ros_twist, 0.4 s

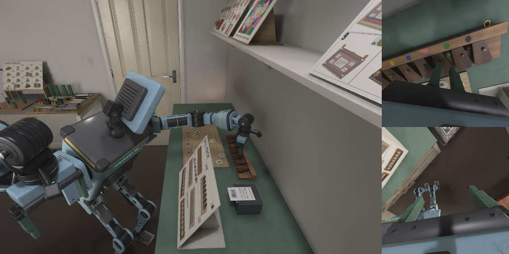R 376 -381 385, 0 0 -100, 0 -100 0, 110. L 630 465 86, -1 1 -100, -2 -100 0, 21. Base. Camera 794 -488 793, -41 76 -51, 88 47 0

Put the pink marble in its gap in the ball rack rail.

right_twist: {linear: {x: 0.000, y: 0.000, z: 0.000}, angular: {x: 0.00, y: 0.00, z: 0.00}}
right_gripper: {position: 0.110}
left_twist: {linear: {x: -0.246, y: 0.044, z: 0.029}, angular: {x: -0.01, y: 0.00, z: 0.02}}
left_gripper: {position: 0.034}
cmd_vel: {linear: {x: 0.000, y: 0.000}, angular: {z: 0.000}}
